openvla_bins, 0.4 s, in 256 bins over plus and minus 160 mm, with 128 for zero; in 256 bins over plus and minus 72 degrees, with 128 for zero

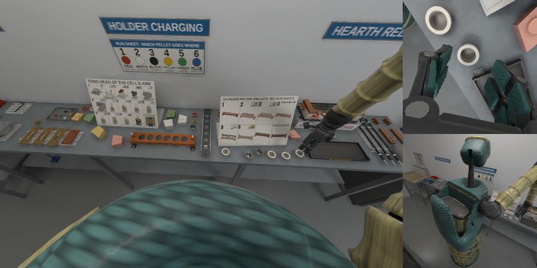R 573 60 797, 0 60 80, 72 -56 41, 62. Base. Camera 1638, 0 -59 -81

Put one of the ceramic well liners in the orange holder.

128 140 144 128 121 119 140 128 128 128
